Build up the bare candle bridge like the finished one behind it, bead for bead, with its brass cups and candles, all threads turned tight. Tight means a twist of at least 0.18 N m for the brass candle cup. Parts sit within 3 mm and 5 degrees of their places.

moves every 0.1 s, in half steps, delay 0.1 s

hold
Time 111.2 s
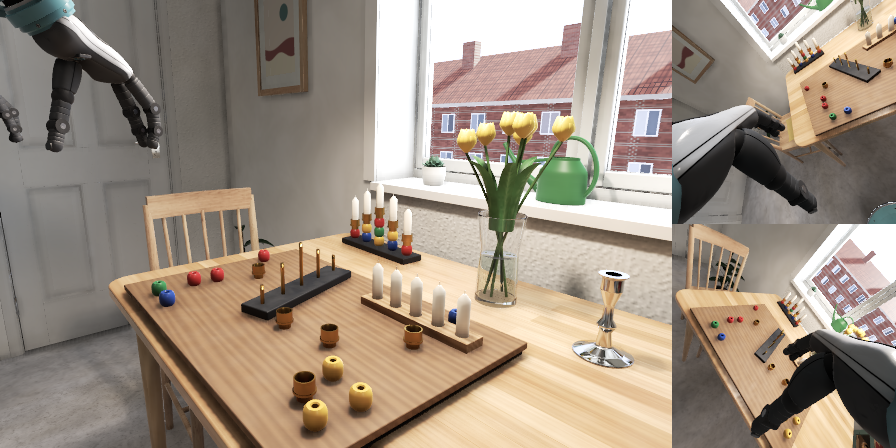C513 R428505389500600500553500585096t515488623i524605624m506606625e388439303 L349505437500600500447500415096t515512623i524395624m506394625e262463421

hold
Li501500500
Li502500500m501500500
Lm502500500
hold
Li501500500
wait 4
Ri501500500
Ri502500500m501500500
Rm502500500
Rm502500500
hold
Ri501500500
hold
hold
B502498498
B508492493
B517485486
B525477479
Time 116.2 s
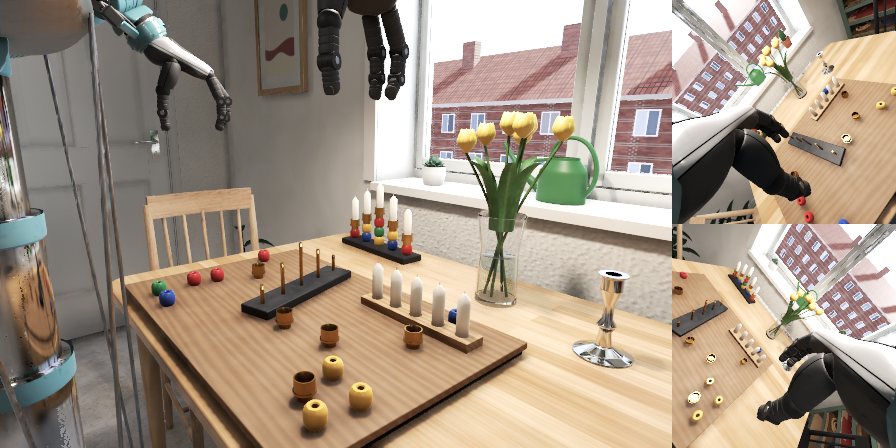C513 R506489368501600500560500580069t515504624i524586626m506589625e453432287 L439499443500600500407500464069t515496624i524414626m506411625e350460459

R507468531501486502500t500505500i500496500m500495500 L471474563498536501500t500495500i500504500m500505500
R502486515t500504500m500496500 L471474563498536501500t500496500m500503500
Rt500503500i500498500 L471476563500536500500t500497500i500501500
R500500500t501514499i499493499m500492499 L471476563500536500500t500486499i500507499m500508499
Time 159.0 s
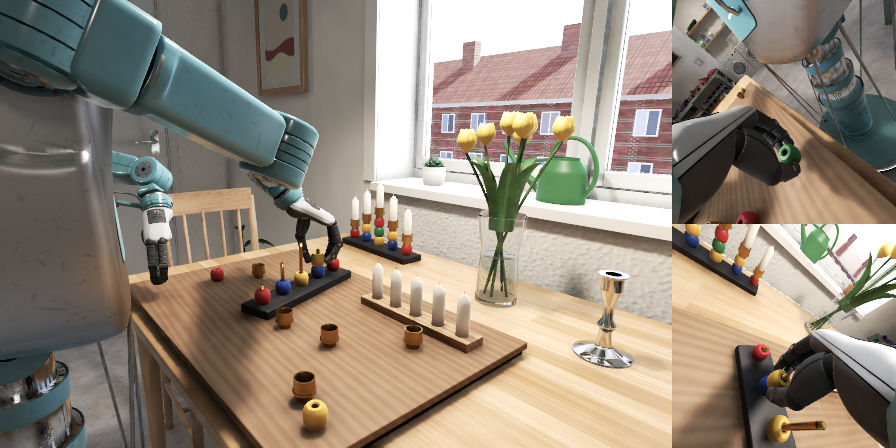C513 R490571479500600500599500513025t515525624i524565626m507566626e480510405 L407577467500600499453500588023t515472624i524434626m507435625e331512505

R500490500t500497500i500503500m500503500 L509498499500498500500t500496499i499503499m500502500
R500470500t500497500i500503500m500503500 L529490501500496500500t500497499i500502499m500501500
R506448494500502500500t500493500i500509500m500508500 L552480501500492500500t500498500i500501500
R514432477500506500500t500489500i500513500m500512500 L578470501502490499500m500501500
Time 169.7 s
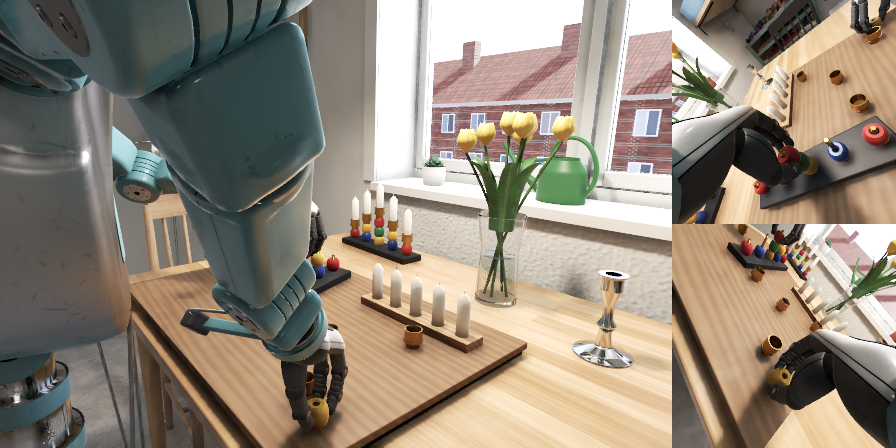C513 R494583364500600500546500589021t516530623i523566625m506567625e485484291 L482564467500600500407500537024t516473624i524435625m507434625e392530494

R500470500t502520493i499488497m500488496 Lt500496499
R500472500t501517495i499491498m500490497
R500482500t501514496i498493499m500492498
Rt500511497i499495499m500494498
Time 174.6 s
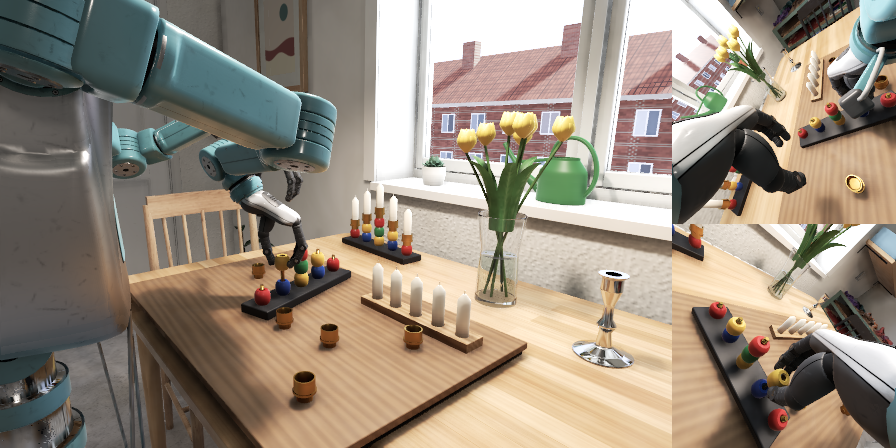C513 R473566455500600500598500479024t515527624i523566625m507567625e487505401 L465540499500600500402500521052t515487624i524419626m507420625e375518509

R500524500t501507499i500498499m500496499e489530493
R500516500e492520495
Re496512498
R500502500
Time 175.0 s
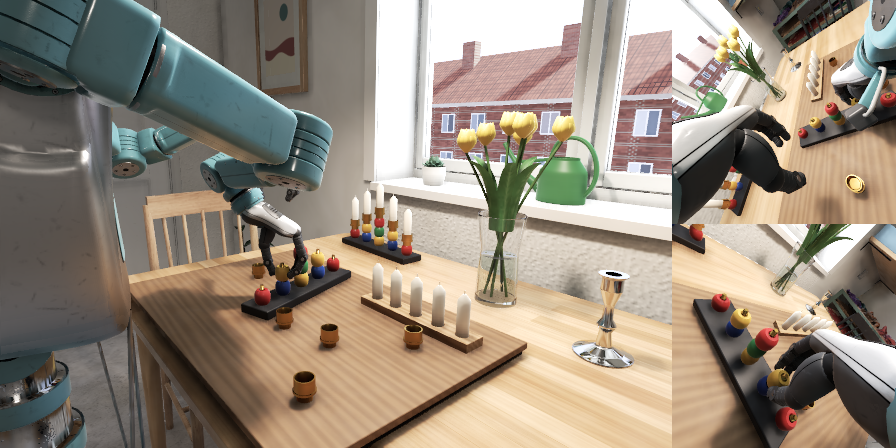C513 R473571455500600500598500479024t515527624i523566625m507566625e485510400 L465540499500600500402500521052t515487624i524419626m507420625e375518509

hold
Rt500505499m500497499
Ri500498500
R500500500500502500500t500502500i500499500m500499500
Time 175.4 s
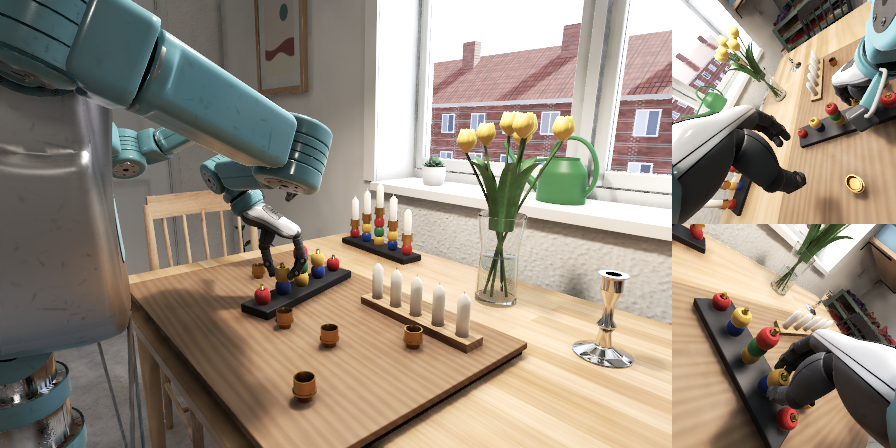C513 R473571455500600500598500479024t515527624i524566625m507566625e485511399 L465540499500600500402500521052t515487624i524419626m507420625e375518509

R500500500500504500500t500501500i499500500m500499500
Rt500499500i500501500m500501500
Rt500499500i500502500m500502500
R500488500t500498500i500503500m500503500
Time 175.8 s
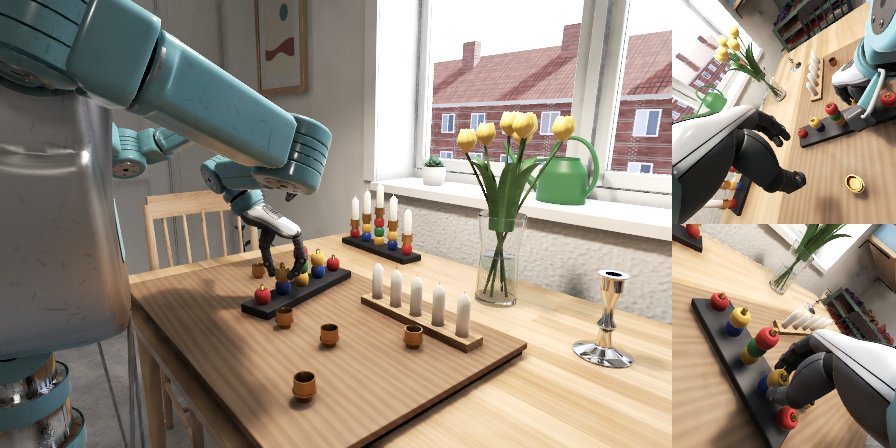C513 R473571455500600500597500478026t515526625i523566625m507567626e485511400 L465540499500600500402500521052t515487624i524419626m507420625e375518509

R500466500t500497500i500503500m500503500e509478504
R506456491502492499500t500492500i500509500m500508500e525458499
R516464476500476500500t500488500i500512500m500511500e546442483
R525480461500466500500i500509500e558444464
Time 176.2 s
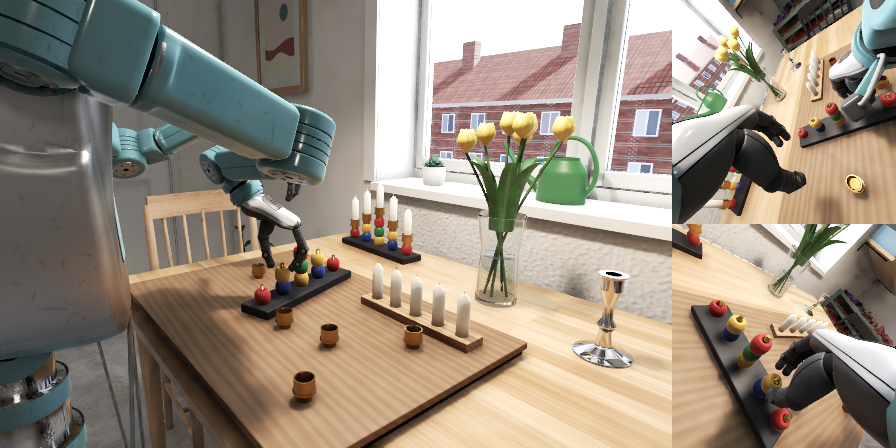C513 R474566455500600501598500480033t515523625i524571625m507571626e488507400 L465540499500600500402500521052t515487624i524419626m507420625e375518509

R530494453498462501500e557460448
R531502451498460501500 L503502489500496500500
R531506451500460500500i500501500 L506510468500492500500
R531506451500462500500 L511520442500488500500
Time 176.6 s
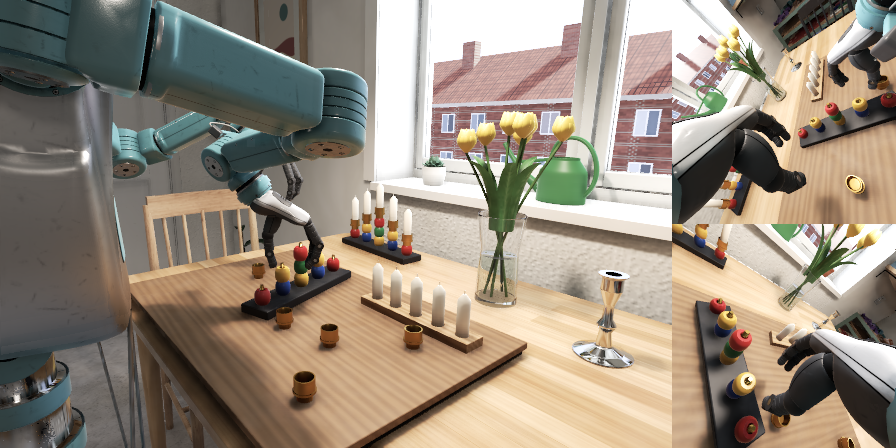C513 R479563446500600500600500507052t515513625i524580625m507580626e499498390 L465541498500600500402500520052t515487624i524419626m507420625e375518509

R531508451500462500500 L513530419500484500500
R531508451500462500500 L516536403500480500500
R527508448500462500500 L518538395498480501500
R522508449500460500500 L518538392500478500500
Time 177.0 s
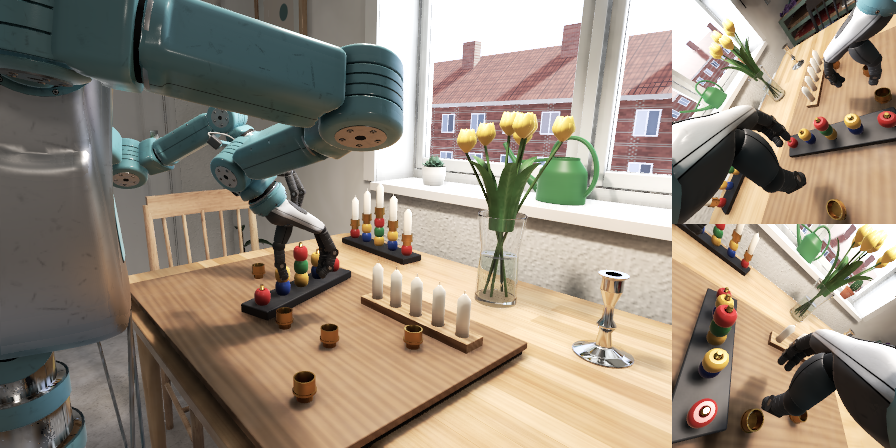C513 R486565435500600501594500534053t515513625i524580625m507580626e508494374 L468546483500600500400500509052t515487624i524419626m507420625e379524504

R519508446500460500500 L518538392500478500500
R515508444498462501500 L517536393500478500500
R512508443498462501500 L517538393500478500500
R510508444500462500500 L519540394500478500500
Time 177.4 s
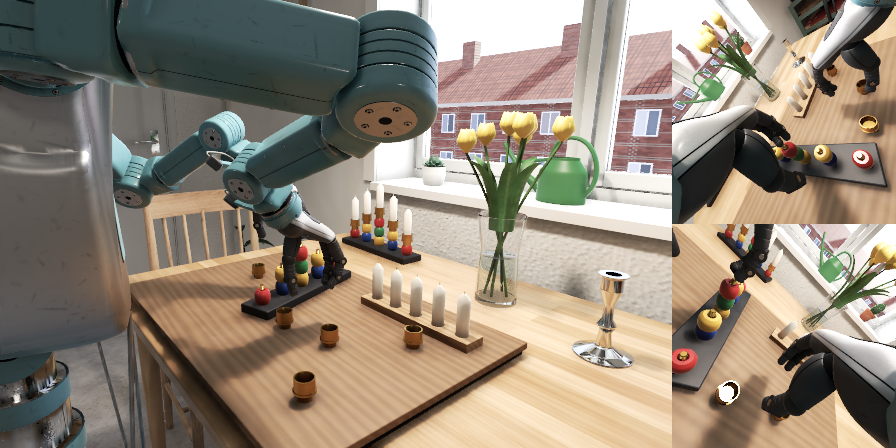C513 R490566425500600501582500557053t515513625i524580625m507580626e512490355 L471553463500600500400500495052t515487624i524419626m507420625e389533491

R508508444500462500500 L519542394500478500500
R505506443500462500500e488492400 L517546402500480500500
R502508442500460500500e477502394 L514552416500482500500
R502508442500460500500e468504395 L509550438499484498500
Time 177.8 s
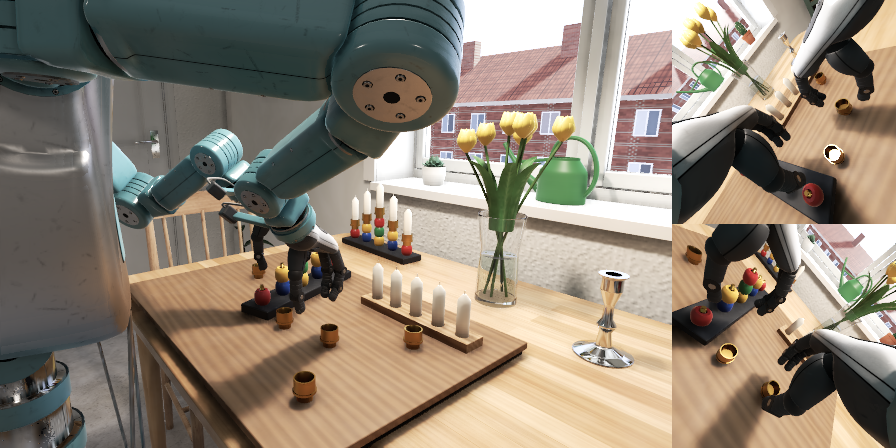C513 R492568412500600500560500580053t515513625i524580625m507580626e511488336 L476563438499600500403499477052t515487624i524419626m507420625e397540474

R500508443500462500500e467496408 L504544465499490498500
R498508443500462500500e462494415 L502532487500496500500
R498508443498460501500e459494422 L501516497500498500500
R498508443498460501500e460492431
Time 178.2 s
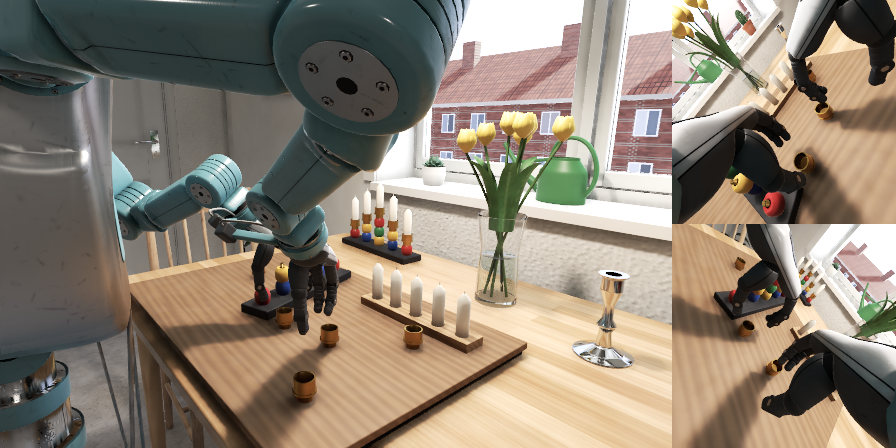C513 R491570400500600500535500594053t515513625i524580625m507580626e504487315 L477572429500600500405500469052t515487624i524419626m507420625e398543466

R498508443500462500500e461490440
R496508444500462500500e461492449
R493508443500460500500e462492453
R494508448500464500500
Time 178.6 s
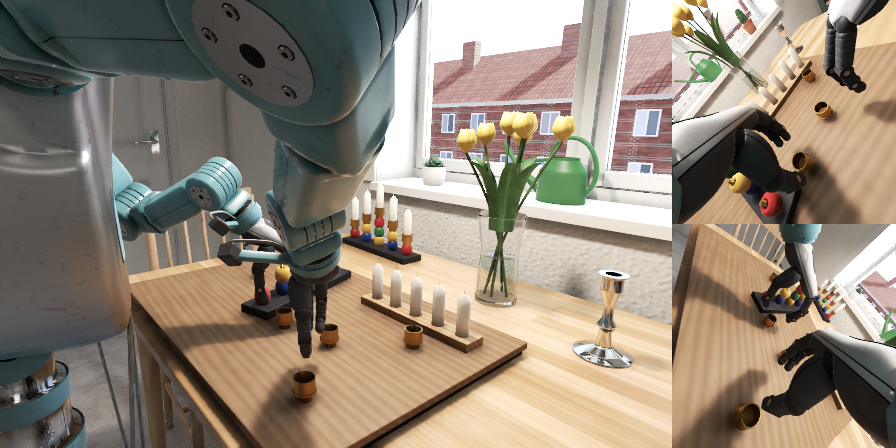C513 R491572387500600500508500600053t515513625i524580625m507580626e495486302 L477573429500600500405500469052t515487624i524419626m507420625e397543465

R494506457500472500500
R496504470500482500500
hold
hold
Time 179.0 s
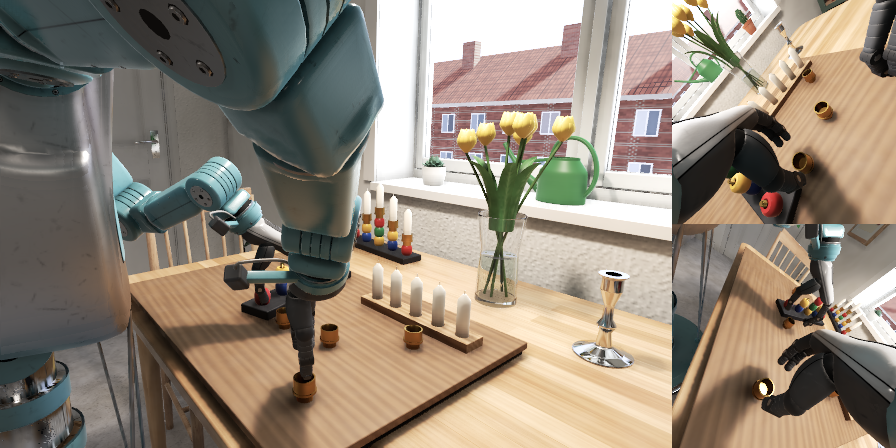C513 R490573378500600500488500599053t515513625i524580625m507580626e490484296 L477573429500600500405500469052t515487624i524419626m507420625e397543465

hold
R500500500 L500514500t500497500i500503500m500502500
L500528500500502500500t500491500i500508500m500508500
L498536501t500488500i500512500m500512500
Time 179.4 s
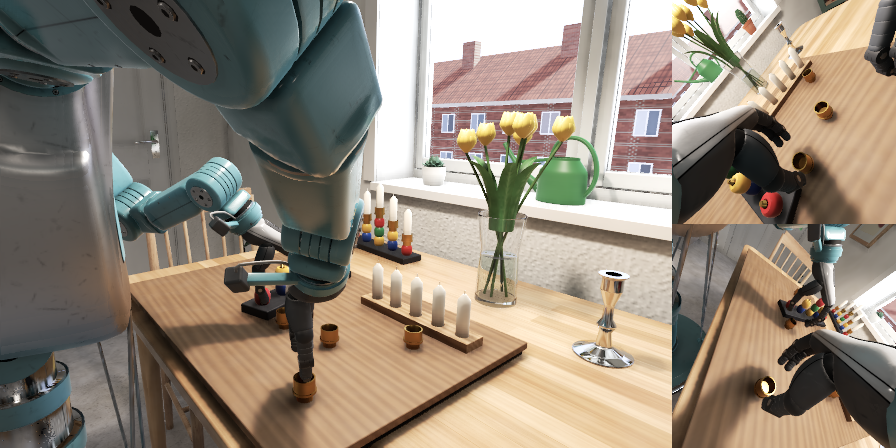C513 R489573378500600500487500599053t515513625i524580625m507580626e490484296 L477574429500600500405500469052t515486624i524420626m507420625e397544465

L500536500t500489500i500513500m500511500
L499528498t500491500i500506500m500505500
L499518498t500497500i500505499m500505500e499500503
L500510500t499500500
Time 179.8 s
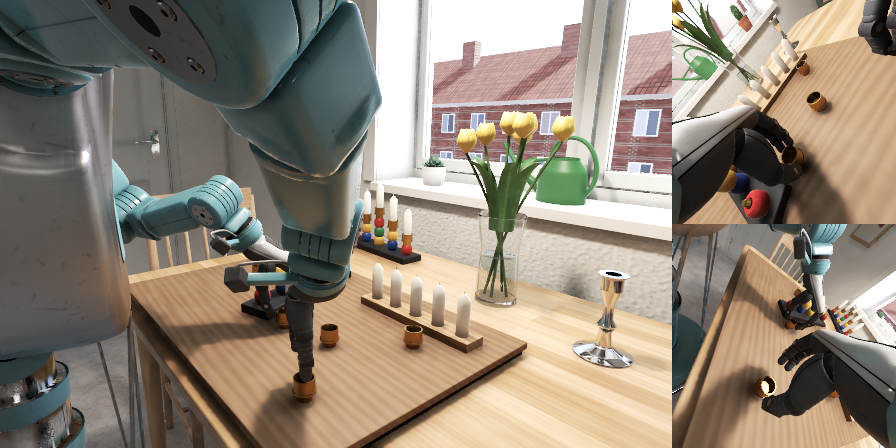C513 R489573378500600500487500599053t515513625i524580625m507580626e490484295 L477581429500600500405500470027t515474624i524433626m507432625e395545465

Lt501489497i499508498m499505498
Lt502475492i498513497m499510496
L501496502t504470488i497515495m499512494
L506482506500494500500t503474490i498513496m500511495
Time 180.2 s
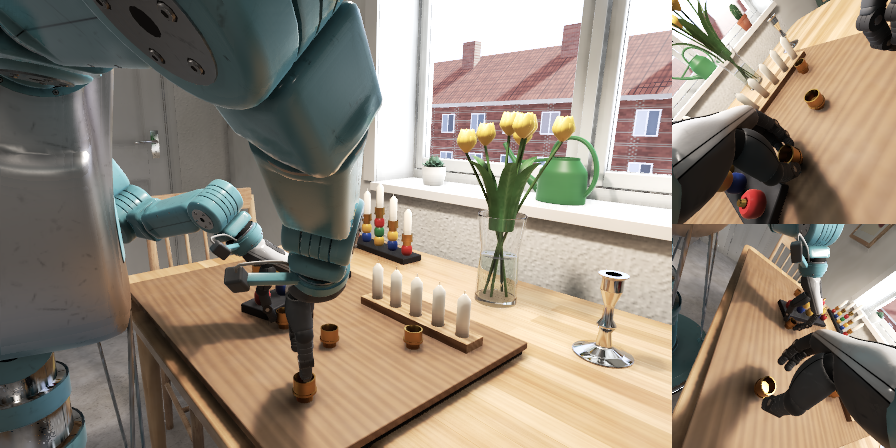C513 R489573378500600500487500599053t515513625i524580625m507580626e490484295 L477582429500600500405500470023t515473624i524436625m506435625e395545466

L514466515500486500500t503477492i498514496
L533460534500476500500t502480494i498513496m500511496
L550462551500468500500t502483495i498512497m500510497e543476494
L559470562500464500500t501487497i498509498m500507498e557460512
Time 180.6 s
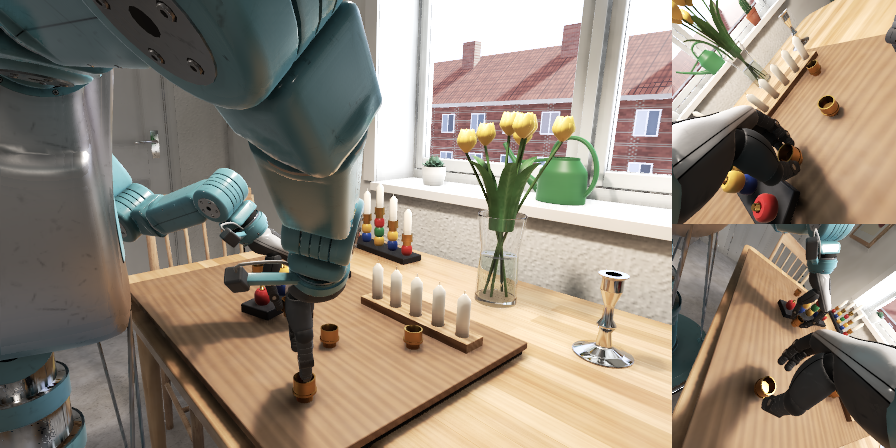C513 R489573378500600500487500599053t515513625i524580625m507580626e489484295 L480576433500600499408500461021t515470624i525436625m506434625e398543465

L561474566502462499500t501491498i498507498m500505498e566444527
L557474570502462499500t501493499i499505499m500503499e564436536
L551474575500462500500t501495499i499504499m500502499e557432535
L542474580500462500500t501496499i499503499m500501499e548432536
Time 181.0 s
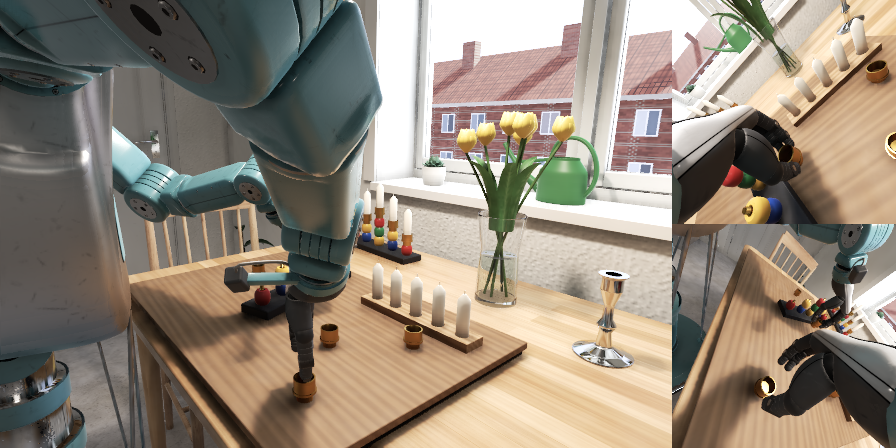C513 R489573378500600500487500599053t515513625i524580625m507580626e490484296 L493571447500600500422500437022t515472624i524436626m507435625e411533469

L532472583500462500500t501497499i499502499e539434537
L520474589500462500500t500498499m500501500e527440540
L509474591500462500500t501495499i500503499e515454533
L500476592500462500500t501491498i499505499m500502499e505472523
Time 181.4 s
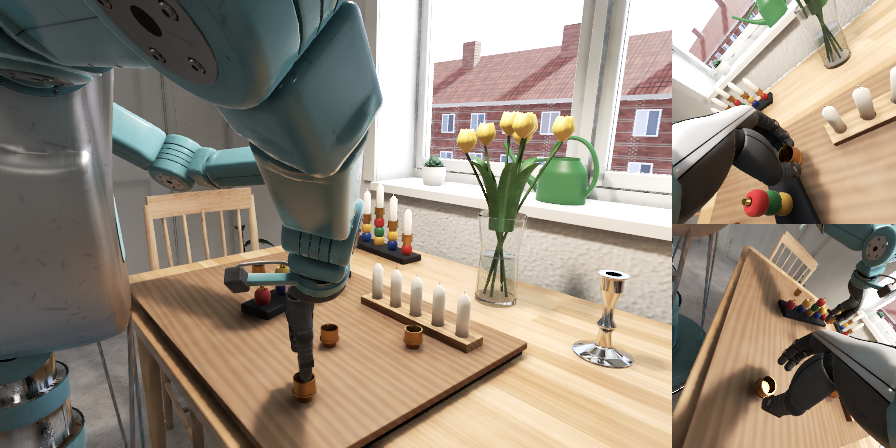C513 R489573378500600500487500599053t515513625i524580625m507580626e490484296 L500565464500600500443500418023t515474624i524435625m507435625e420519477

L494480590500464500500t501486496i499507498m500505498e500482519
L491492588502466499500t501486496i499508498m500506498e499486514
L492506578502468499500e501490509
L495518553500476500500t501488497
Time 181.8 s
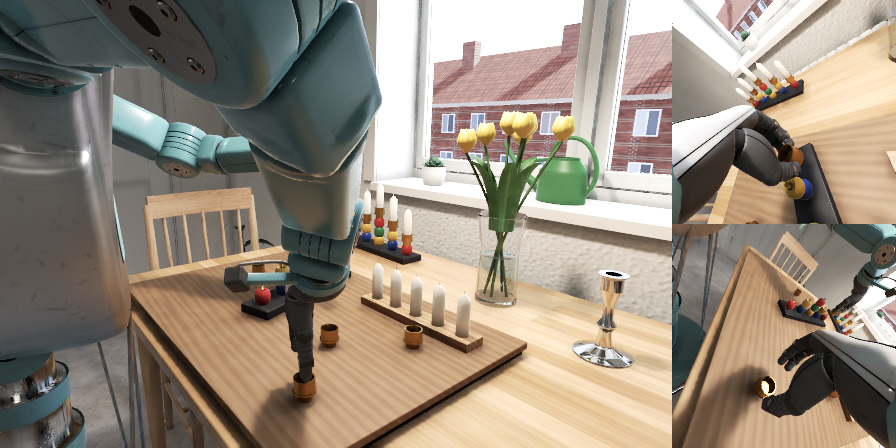C513 R489573378500600500487500599053t515513625i524580625m507580626e490484296 L499562483500600500466500406022t515472624i524436625m507435625e420514481

L498524527501484502500
L499516510t501489497
Lt501490498i498507498m499505498
Lt501491498i499506498
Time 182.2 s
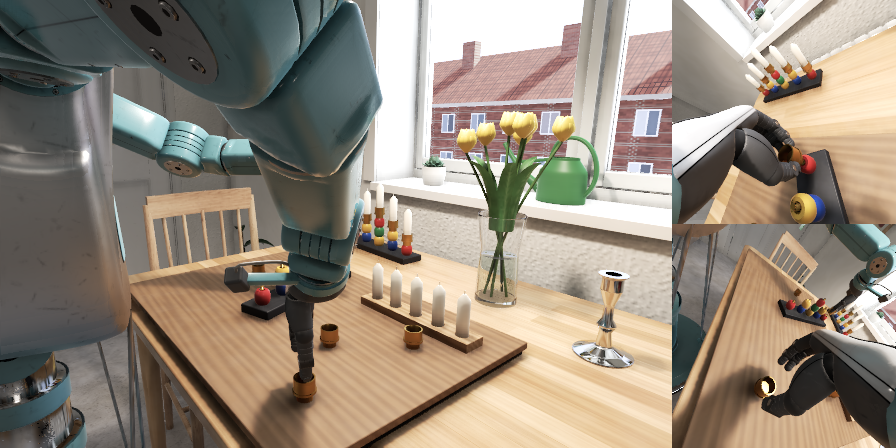C513 R489573378500600500487500599053t515513625i524580625m507580626e490484296 L498565491499600500479500402021t515472624i524436625m507435625e421514480

Lm500504498
Lt501491498i499505499m500503499
R500508500500498500500t500506499i500494500m500494499 Lt501492498
R499520498t500511499i500489500m500488499 Lt501491498m500504499
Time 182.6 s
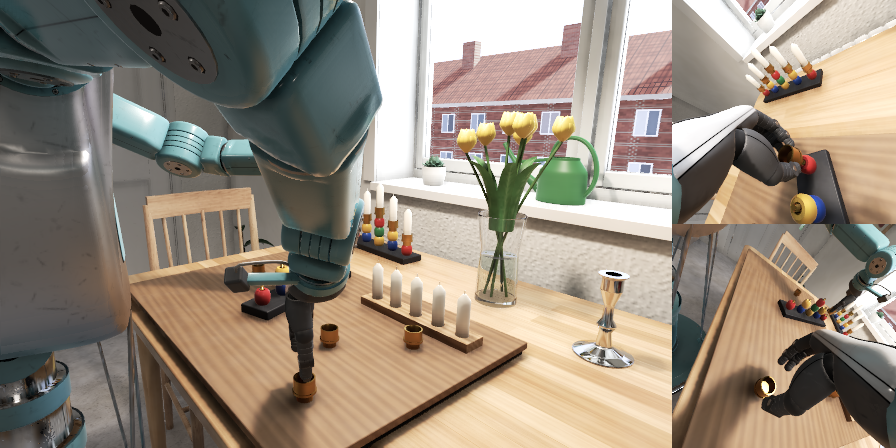C513 R489573378500600500487500599053t515513625i524580625m507580626e490484296 L498566491500600500479500402022t515472624i524436625m506435625e421514480

R499532498t500512500i500488500m500487500
R501538497t500511500i500489500m500490500
R500532500i500495500 Lt500493499m500503499
R500522500t500503500i500497500 L500500500t500494499
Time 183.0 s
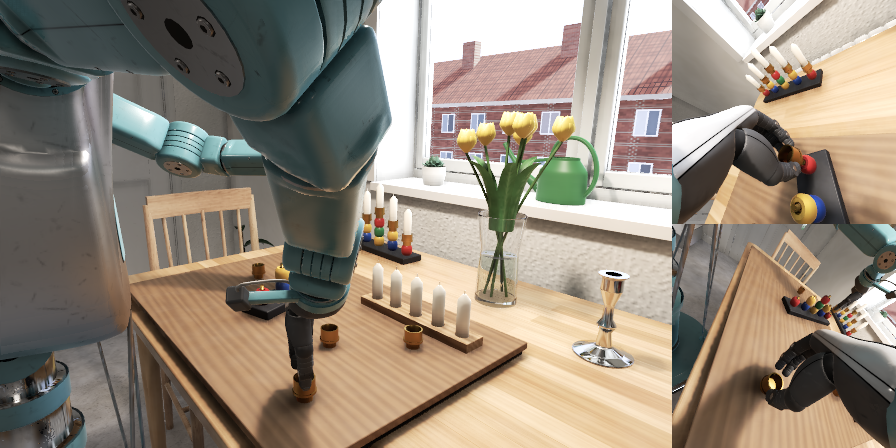C513 R489579378500600500486500599029t515524624i524568625m507568625e492486298 L498566491500600500479500402022t515472624i524436626m506435625e421514480

R500514500t500503499i500498499m500497499 Li499504499m500502499
Rt502516495i499491498m499492497 Lt501495499
Rt503527490i498486496m499487495 Lt501496499i500503499m500501499
Ri498487496m499487495 Lt500497499m500501500
